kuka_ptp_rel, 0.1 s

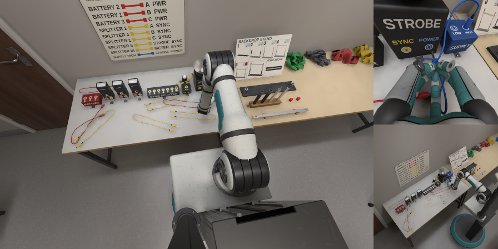R joints 2 74 100 -155 54 -51, 682 -103 810, 77 -37 -52, -63 -53 -57, 7, tips 0 -10 146, 9 -3 145, 9 9 145, -8 9 147, -8 -2 144. Torso joints 816. Base. Camera 5 176 1741, 44 -7 -90, -17 -99 0

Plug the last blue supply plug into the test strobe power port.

GRIP(6.1)
